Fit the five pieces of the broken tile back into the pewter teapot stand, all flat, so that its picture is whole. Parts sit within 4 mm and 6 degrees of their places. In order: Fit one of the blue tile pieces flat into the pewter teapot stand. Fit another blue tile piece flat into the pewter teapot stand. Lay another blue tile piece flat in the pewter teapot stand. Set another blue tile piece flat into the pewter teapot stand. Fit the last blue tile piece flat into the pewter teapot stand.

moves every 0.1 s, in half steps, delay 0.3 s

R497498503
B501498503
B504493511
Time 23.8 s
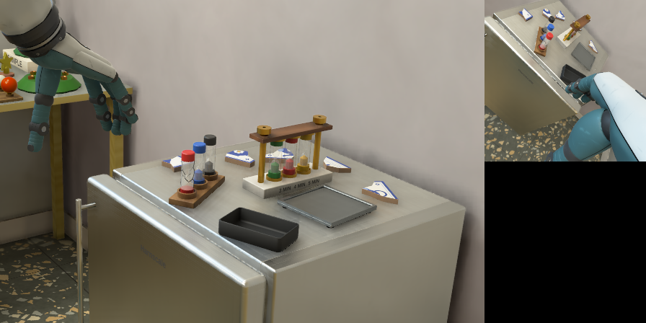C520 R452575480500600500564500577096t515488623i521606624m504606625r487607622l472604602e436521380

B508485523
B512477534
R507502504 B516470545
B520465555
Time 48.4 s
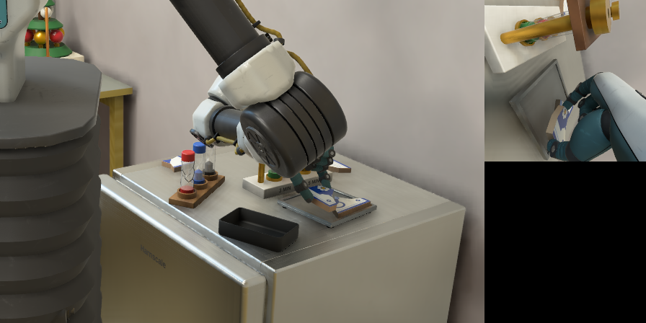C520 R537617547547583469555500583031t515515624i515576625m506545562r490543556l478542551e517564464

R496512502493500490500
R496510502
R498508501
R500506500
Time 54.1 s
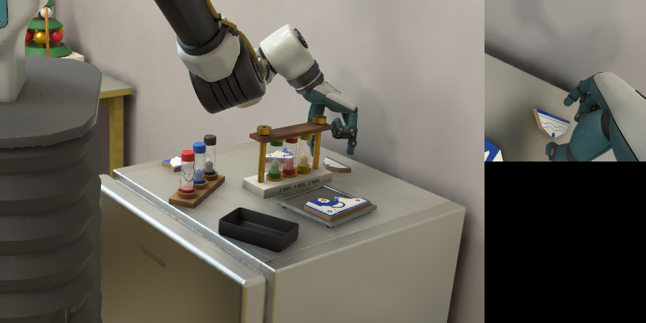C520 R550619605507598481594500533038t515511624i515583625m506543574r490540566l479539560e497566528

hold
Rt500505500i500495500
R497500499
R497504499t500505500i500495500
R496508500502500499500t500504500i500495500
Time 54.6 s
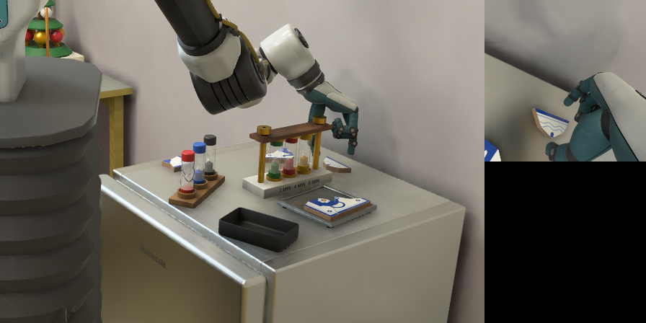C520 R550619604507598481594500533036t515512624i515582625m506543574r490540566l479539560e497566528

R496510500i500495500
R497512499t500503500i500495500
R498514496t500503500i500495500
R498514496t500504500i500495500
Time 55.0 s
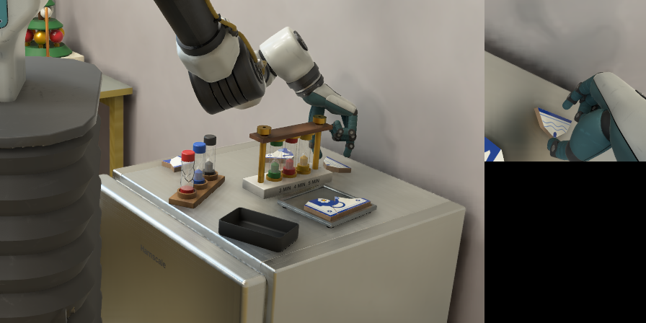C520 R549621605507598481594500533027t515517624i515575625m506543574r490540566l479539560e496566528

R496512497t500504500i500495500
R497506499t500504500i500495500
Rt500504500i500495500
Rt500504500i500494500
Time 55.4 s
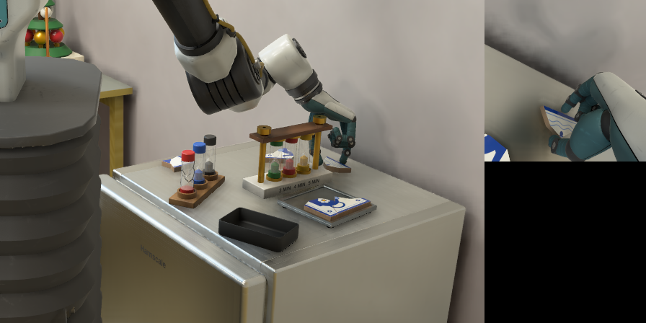C520 R549624605507598482594500533020t515521624i515569626m506543574r490540566l479539560e495566529

R498498496t499504500i500494500
Rt500502500i501496499
Rt500506498i501492497m500500498r500500498l500501498
Rt501511497i502488496m500500497r500500497l501500497
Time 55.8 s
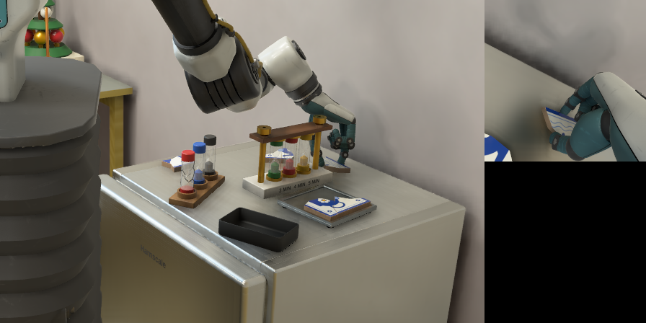C520 R549624605507598482594499533016t515524624i515566626m506543574r490540566l479539560e495566529

R499490498t501512497m500500497r500500497l501500497
R501474497t501509498i501493498m500500497r500500497l501500497
R513448498501500502500t501507499i501494499m500500497r500500497
R528422497500500504500t501505499i500496499m500500497r500500497l500500498
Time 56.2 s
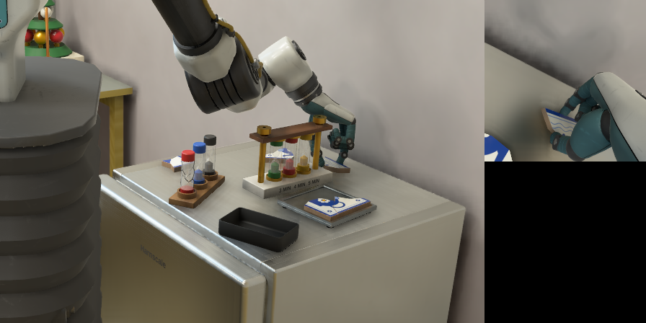C520 R549624605507598482594500533015t515525624i516564625m506543572r490540564l479539557e495566529

R549408486501498506500i500495499m500500497l500501498
R565408469505498509500t500507499i500493498m500500497r500501498
R569426441506498508500t500508499i501492498m500500497r500501498l500501498
R559446416508498507500t500509498i501491497m500500497r500501498
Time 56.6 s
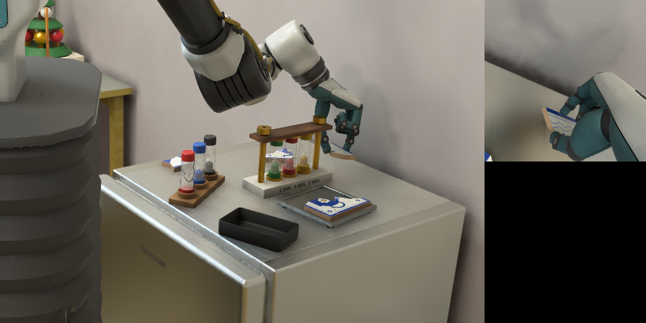C520 R554612604505598482594502533015t516524624i515565625m507544568r490540560l479539554e502564527

R534472404508496503500t501511498i502489497m500501498
R508492406506494499500t501512497i502489497m500501498r499501498l500501499
R489510412504494498500
R467524413498492496500r500501499l500501499
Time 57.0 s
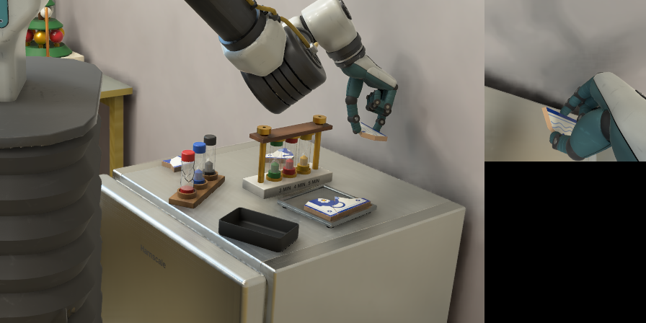C520 R565602591501599487594504535015t515525624i515564625m507544564r490541558l479540552e522557509

R448532410496490496500
R431540412492486493500r500501499
R425542419489486492500
R437542438490488494500
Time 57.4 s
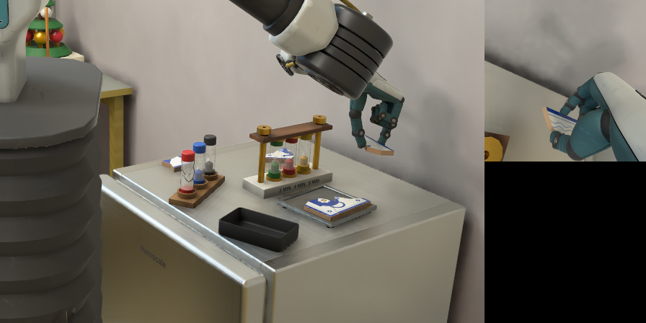C520 R561606575505599487592501540015t516525624i515565625m507545563r490542557l478542551e536544490

R459534458494492496500t500507499i501492498
R479524477495494498500t500504499i500495499r500500501
R491510491m500500502l500499501
Rr500500502l500499502
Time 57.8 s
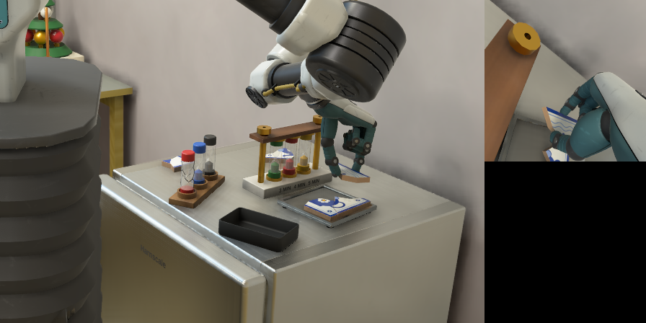C520 R549614562510598483588499547015t516525624i515565625m507545563r490542556l478542551e534547480

Rm500500502
hold
hold
hold
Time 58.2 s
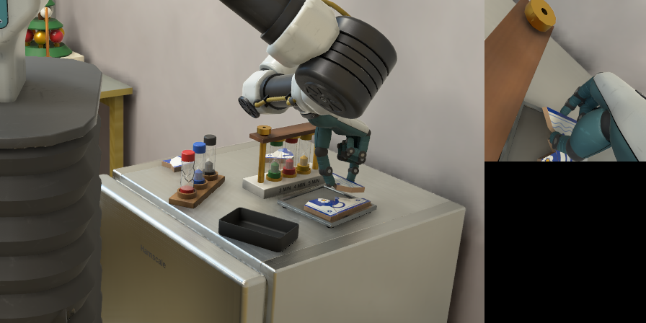C520 R548616560510598481587500549016t515525624i515565625m507544565r490542558l478541553e533549479

R497498504
hold
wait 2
R506484508495498498500
R519468520489496496500
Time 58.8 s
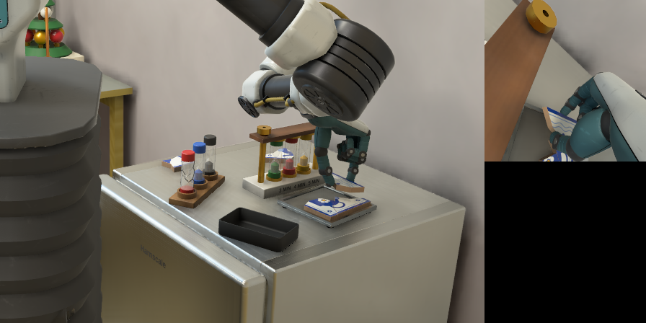C520 R548616561510598481587500549016t515525624i515565625m507544565r490542558l478541553e532550479

R534446541478494491500
R542436557469494487500
R535432570463494485500m500500501
R523434571464494482500t500507499i501493498
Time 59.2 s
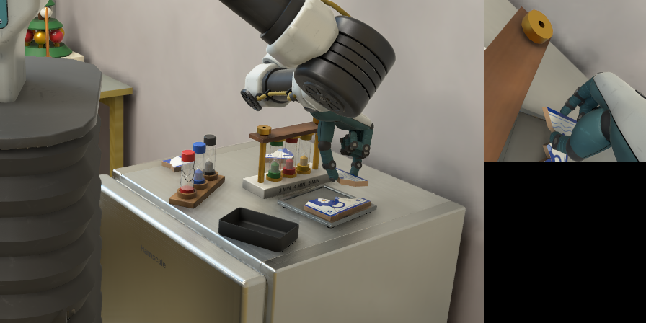C520 R552611564513596475586501550016t515525624i515565625m507544565r490542558l478541553e532550483

R505434576465492480500t500508499i501492498m500500499r500500499l501500499
R485430586468488476500t500509498i501490497l501501499
R457434591474482475500t501510497i502490497m500501498r500501498l500501499
R429446590485476479500t501512497i502489497l500501499
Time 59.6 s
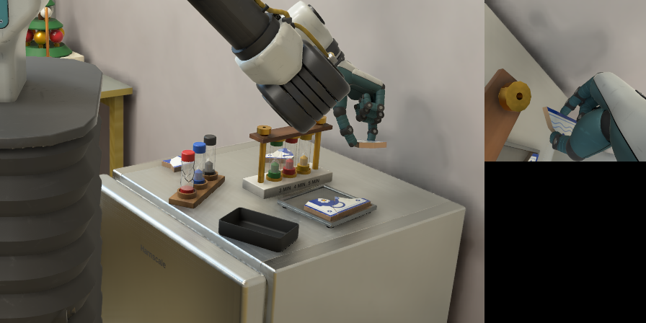C520 R558599577524586455585504553015t515525624i515565625m507544566r490542558l478541553e517563505

R407474572499470489500m500500499
R397504552514462502500m500500499
R408538522525456514500
R429568498532454528500
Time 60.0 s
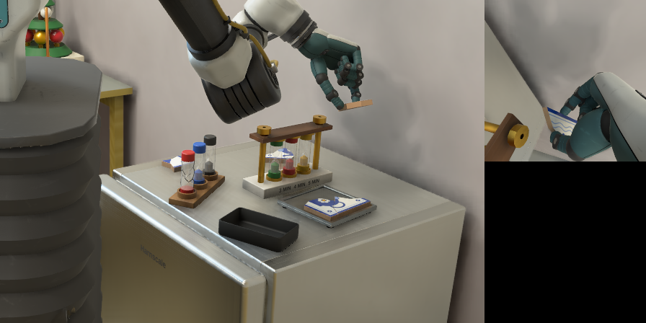C520 R547589593541576450577501564015t515525624i516564625m507545564r490543556l478542551e498568524

R457588477532456537500
R482598469526458543500
R497592468517466538500
R503572479510476529500
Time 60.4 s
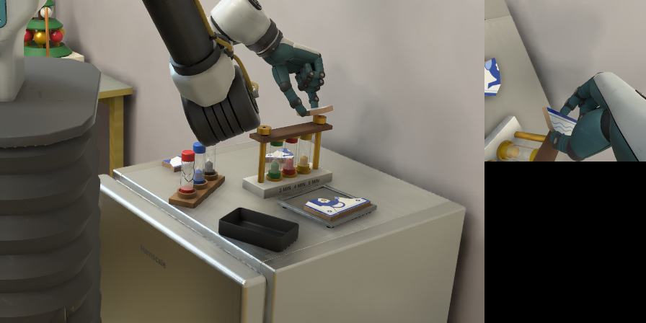C520 R533600596540589477556497583015t515525624i516565625m507545563r490543556l478542551e499575509

R502542490506486517500
R501540488
hold
hold
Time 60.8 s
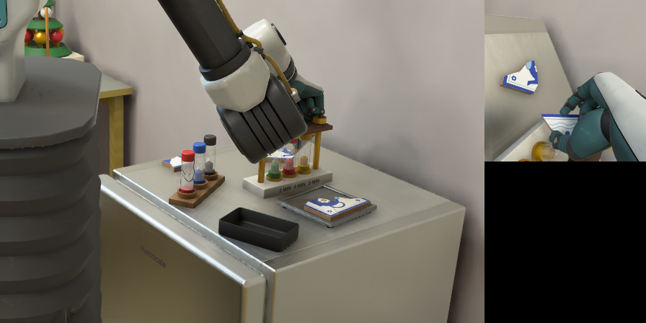C520 R532611594528596492539497592014t516526624i516565625m507545563r490543556l477542550e510571496

R506528495496512513500
R510510502494524519500
R519476520491538527500
R532438537492546529500
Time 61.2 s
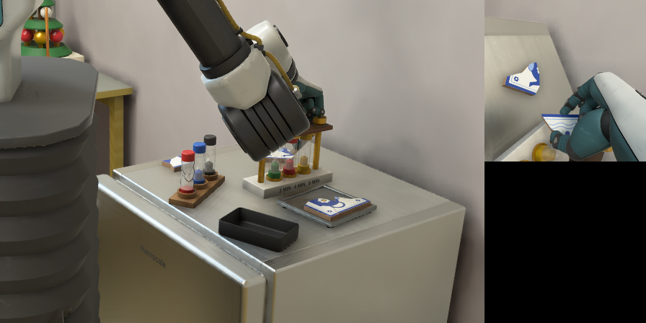C520 R533611595528596491539498592014t516526624i516565625m507545563r490543556l477542550e511571497

R549400540495550521500t500508498i501490497
R563392522497552508500t500509498i501489497
R577408483496552493500t500510498i501488497
R584436448495550480500t500509498i501490497
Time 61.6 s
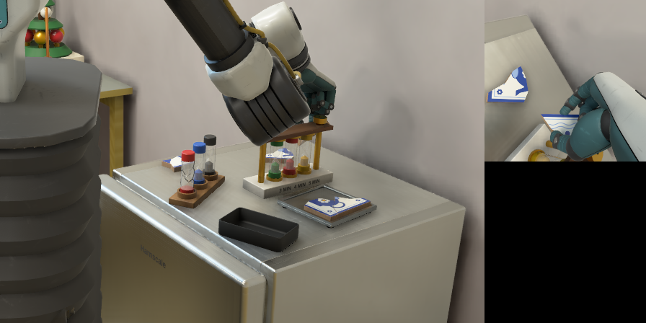C520 R538603600509598480562510578014t516526624i516565625m507545563r490543556l478542551e512566510

R578476415490544471500t500508499i501492498
R563508399489536470500t501509498i502491497
R537542392489530474500t501511498i502490497
R514560394490524480500i502489497
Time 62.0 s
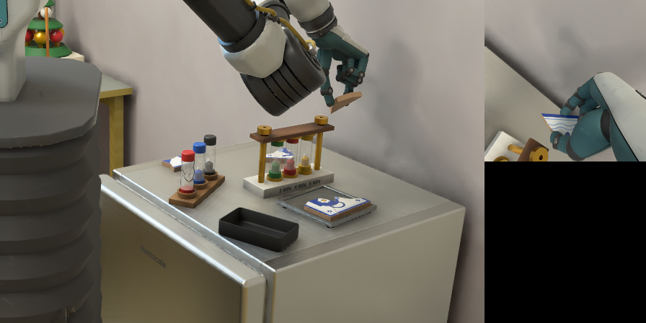C520 R553590593510596474584505554015t515525624i515564625m507545563r490543556l478542551e518559513

R490576402492522488500
R475586412493520495500t501508498i501493498
R462590425496522502500t500504499i500496499m500500501
R457588437499520507500m500499502r500499501l500499501
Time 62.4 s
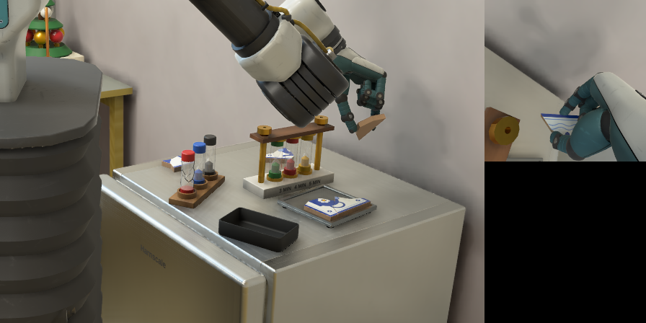C520 R558601573518592466592496539015t515525624i516564625m507545563r490543556l478542551e522561499

R464570455502518508500r500499502l500499502
R477550472501514506500m500500502
R489526488
hold
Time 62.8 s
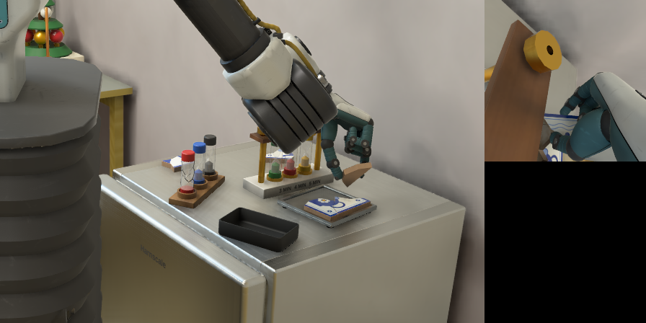C520 R551617560511592463596499526015t515525624i515564625m507544564r490542558l478541552e517567490

Rt501505499i501494499
Rt502507499i501493499
Rt502508499i501492498m500500499r500500499l501500499
R497494499t501509498i501490497m500500498r500500498
R497486499500498500500t501510498i501489497l500501499
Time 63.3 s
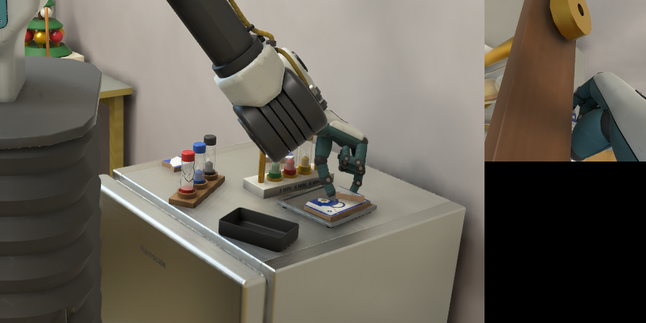C520 R549621559508592463597500523014t515526624i515564625m507545565r490542558l478541553e515568490

R496482502504490498500t502511498i502489497r499501498l500501499
R493482508508478498500t501507498i501492498m500500499
R489488510510470497500t500504499i500496499r499500500
R488492511511466499500i500496499m499500501r500499501l501499501
R491496509508470498500m499500502r500499502l501499502
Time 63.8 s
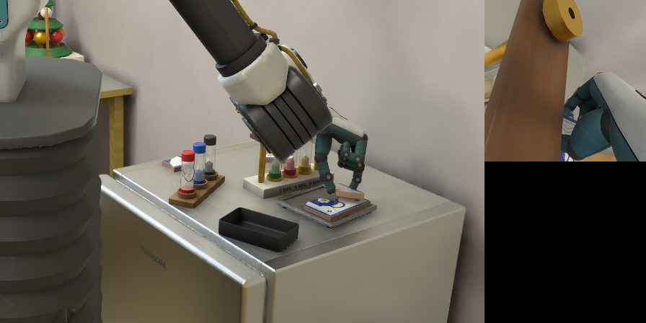C520 R549619560511593465596499529014t516526624i515564625m507545563r490543556l478542551e517567488

R493496508506476499500m500500503
R494496505504486500500
hold
R496498502
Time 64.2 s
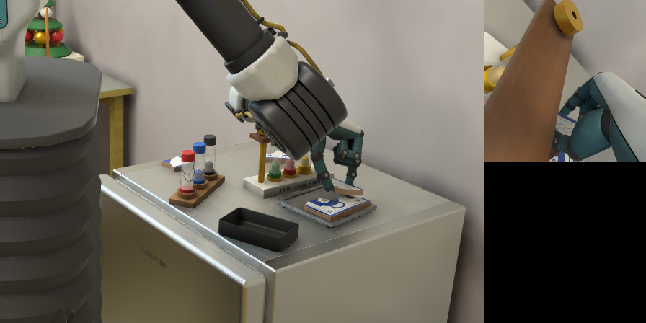C520 R548618562518595473588496547015t516525624i515564625m506544565r490542558l479541553e520564482

hold
hold
R498496501500498500500
R500498500503496501500
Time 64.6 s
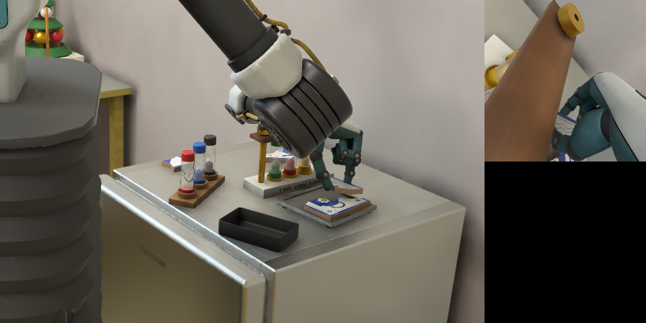C520 R547618562518595475587496549015t516525624i515564625m507544566r490542558l479541553e521563481

R500498500505494502500
R500502500
R498506501503496501500
R497510499
R498508496
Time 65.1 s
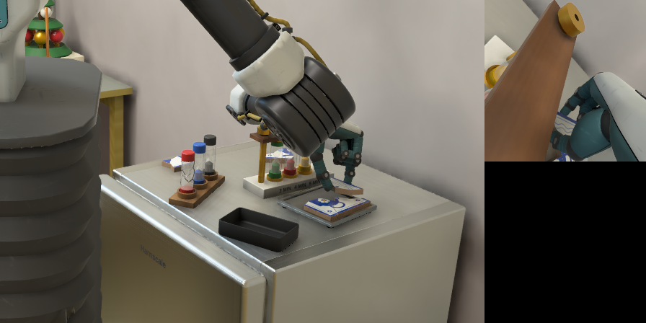C520 R548619562518596477586496551015t515525624i515564625m507544566r490542558l479541553e523562480

R500504496
R500502496
R499502498
R497504499
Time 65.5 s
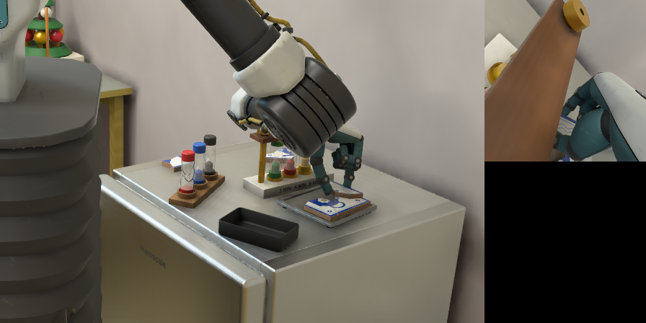C520 R548621562518596478585496552015t515525624i515564625m507544566r490542558l479541553e522562479

R496506502
R498506501
R499496498t501506499i501493498
Rm500500499
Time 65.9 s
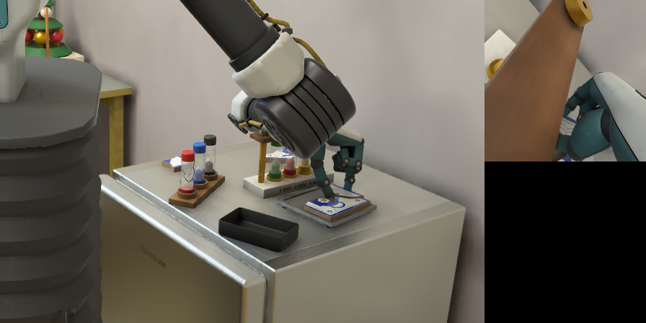C520 R548622562518596478585496552014t515525624i515564625m507544566r490542558l479541553e521563479

Rr500500499l500500499
Rt501507499
hold
hold
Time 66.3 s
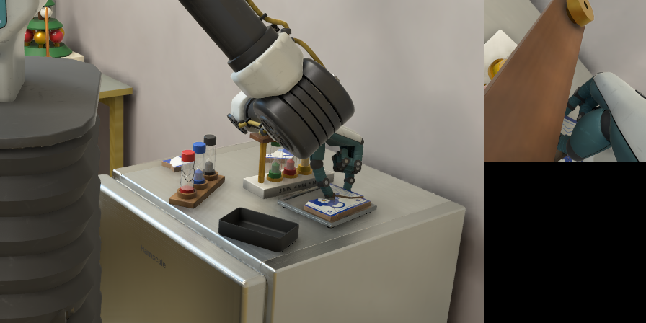C520 R548622562518596478585496552014t515525624i515564625m507544565r490542558l479541553e522563479

R496496502500502500500t500505499i501495499
R496496502500504500500r500500501l501500501
R496496500500504500500m500500501
R496500500
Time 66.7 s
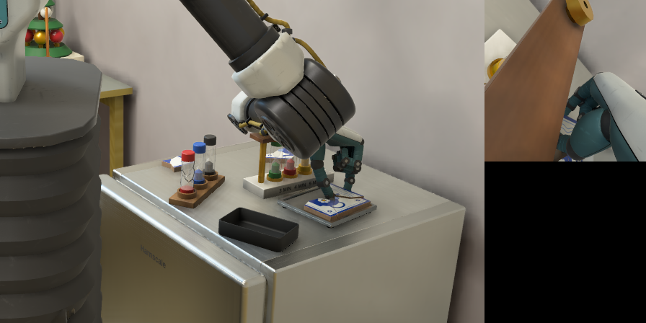C520 R548622562518596478585496552014t515526624i515564625m507544565r490542557l478541552e521563479

R497502499
R498496501
Rt501505499i501492498
hold
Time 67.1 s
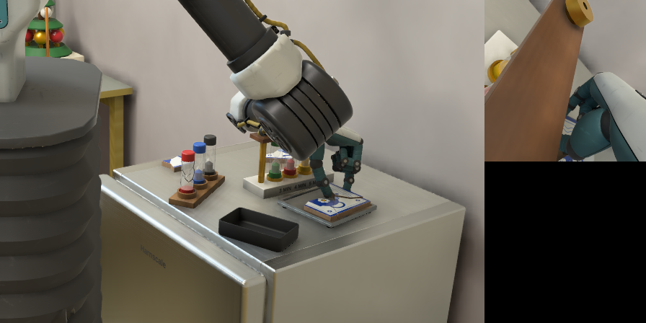C520 R547622562518596478586496550014t515526624i515565625m507544566r490542558l479541553e520564479

Rt501506499m500500499
Rr500500499
hold
hold
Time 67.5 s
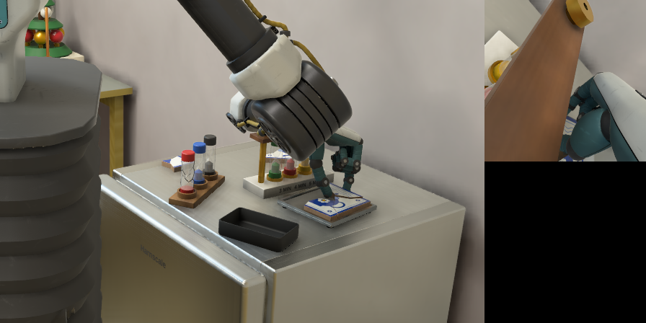C520 R547621562518596478586496550014t515526624i515565625m507544566r490542558l479541553e521563479

R497496499t500503499i500497499
Rt500499500i500501500r500500501
R495496498t500498500i500503500
Rt500496500i500504500
R497496499
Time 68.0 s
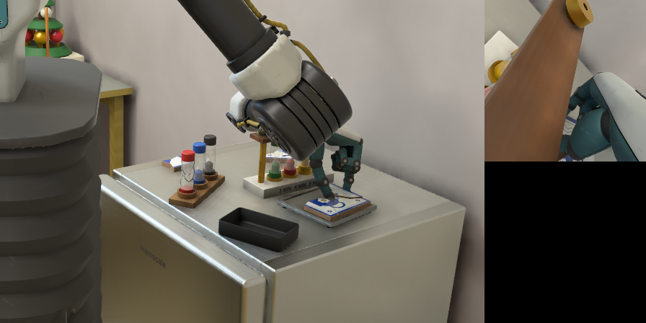C520 R547621562518596478586496550015t515525624i515565625m507544565r490542558l479541553e521563479

Rt500499500i500504500m500499504r500500502l500499502
Rm500500506l500500503
Rm499500506l500500503
R503498501m499500505r500500502l500500503
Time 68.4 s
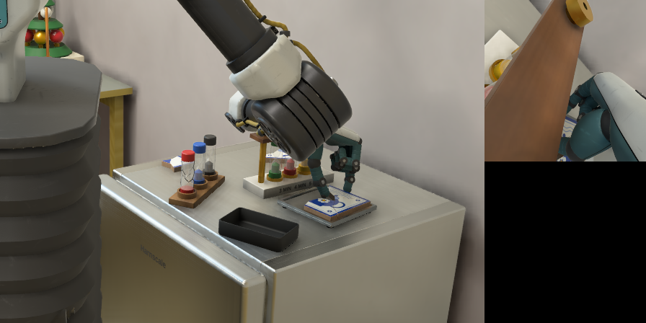C520 R547621562518596478586496550020t515522624i515570625m507544566r490542559l479540554e521563479

R504498500
R506498499m500500502r500500502
Rr500500502l500500501
R502496499r500500502
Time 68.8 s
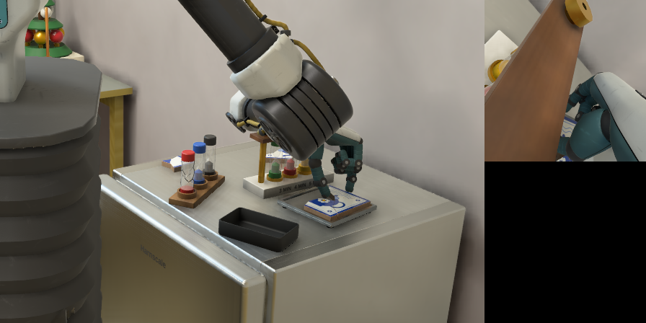C520 R548621562518596478586496550021t515522624i515572625m506543573r490542562l478540557e521563479

hold
R496496500r500499501l501499501
R493496499r500499501
R493496499
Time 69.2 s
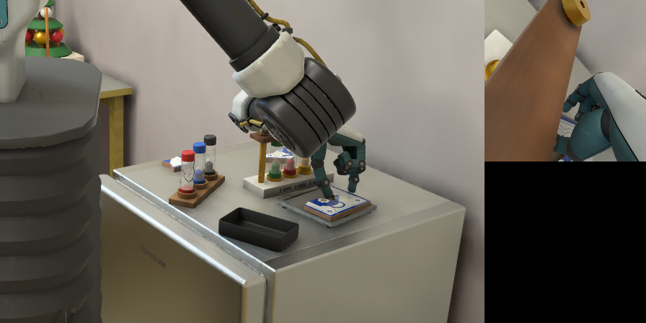C520 R548621561517596478586496550021t515522624i515572625m506544574r490542564l478540558e522562479

Rr500499501
hold
hold
R500478500498500501500t500492500i500508500
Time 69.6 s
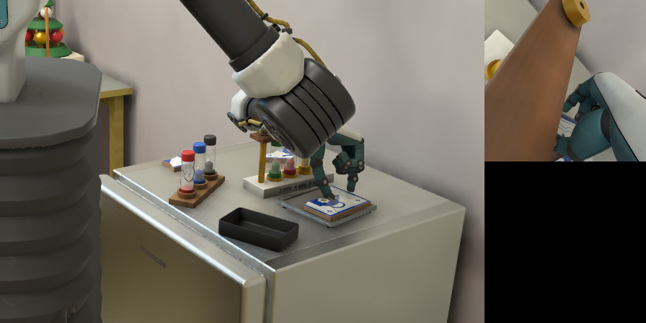C520 R548621561518596478586496550021t515522624i515572625m506544574r490540566l479539559e522563479

R504456504496496500500t500484500i500515500
R517436525487478500500t500486500
R531432547478458500500
R538434570471442501500
R538438584471436501500
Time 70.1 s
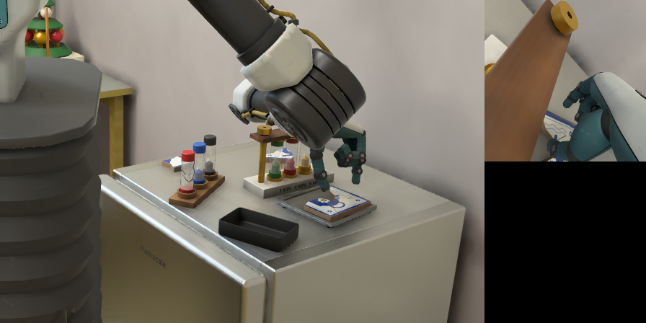C520 R549615562518595475584498554040t515509624i515585625m506544574r490540566l479539559e527557480

R530444595477434503500
R520448602481432503500
R506454600489432505500
R493462600493430508500
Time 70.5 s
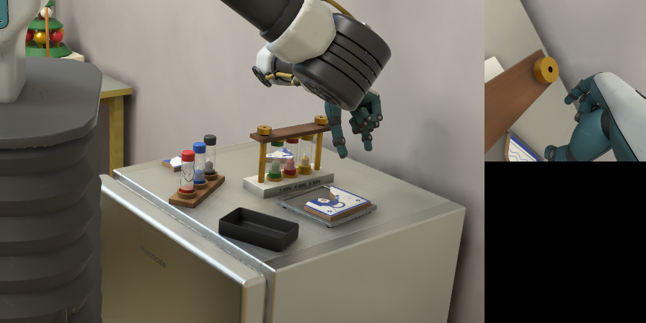C520 R557603577529590468556511582044t515506624i515587625m506544574r490540566l479539559e533549491

R481470595497430513500
R469480590499430516500
R458490577501432520500
R450498566503432523500
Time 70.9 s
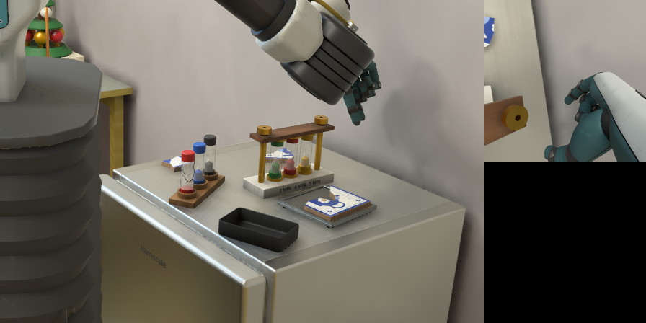C520 R557596597536590477515518597044t515506624i515587625m506544574r490540566l479539559e528552504

R441512552502432526500
R435524540503434528500
R426542522503434528500
R422556506503434528500
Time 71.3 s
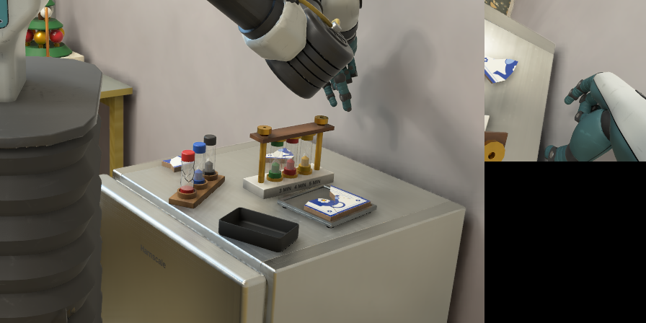C520 R548597611529595493469517594044t515506624i515587625m506544574r490540566l479539559e523552515

R423570490502436526500
R430578482503440523500
R449570483502454517500
R470552490502470508500
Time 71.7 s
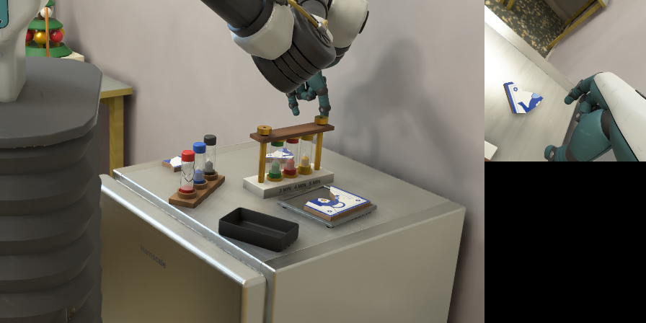C520 R534607614512599503431507572044t515506624i515587625m506544574r490540566l479539559e518554522

R487526496
hold
R498496496500500500500
hold
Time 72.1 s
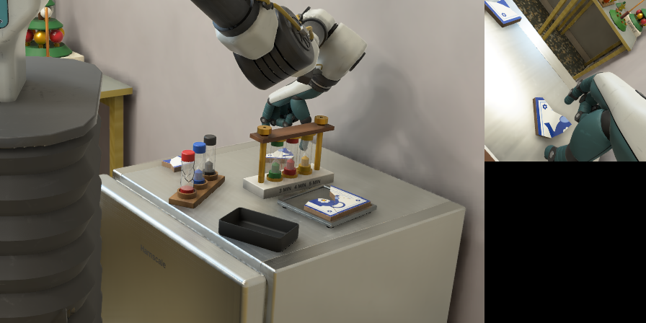C520 R526619612504600506416500555044t515506624i515587625m506544574r490540566l479539559e512555529

hold
hold
hold
hold
R499494494
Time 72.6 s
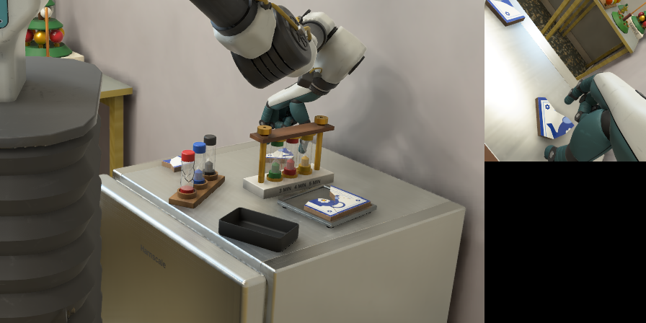C520 R526619612503600506416500555044t515506624i515587625m506544574r490540566l479539559e512554529

hold
hold
hold
R496502497t500506500i500495500
R494510496
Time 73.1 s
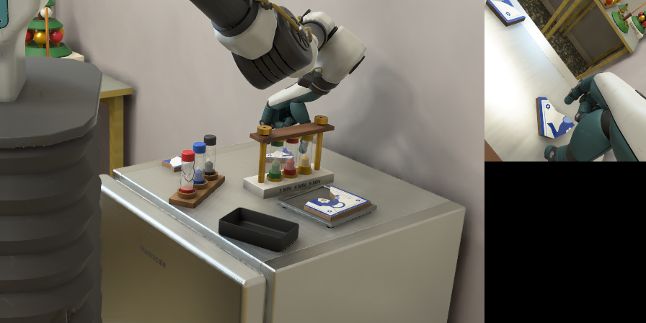C520 R526619612504600506416500555044t515506624i515587625m506544574r490540566l479539559e512555528

R494518496502498499500t500505500i500495500
R496520497t500504500i500495500
R497516499t500503500i500495500
R496512497t500503500i500495500
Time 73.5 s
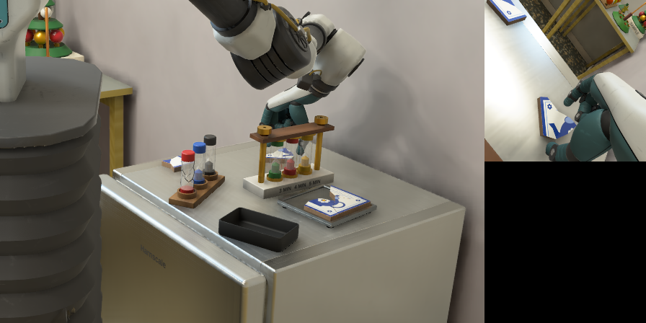C520 R526621612504600506416500554036t515512624i515582625m506544574r490540566l479539559e511555529

Rt500504500i500495500
R498500496t500504500i500495500
Rt500504500i500495500
Rt500504500i500495500
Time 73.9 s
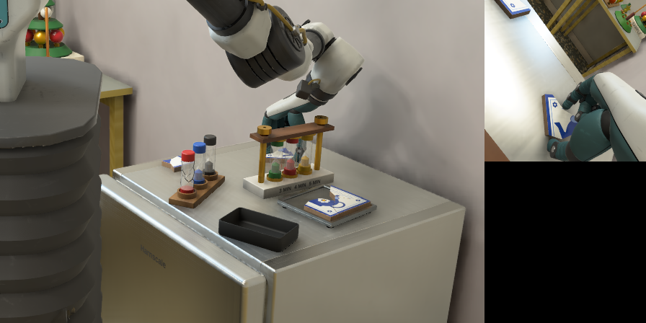C520 R526624612504600506416500554029t515516624i515576625m506544574r490540566l479539559e510555530

Rt500504500i500495500
Rt500502500i500496500
Rt501507499i501492498m500500498r500500498l500500498
R498490496499502498500t501512498i502488497m500500497r500500497
R497474499i501488497m500500497r500500497l501500497
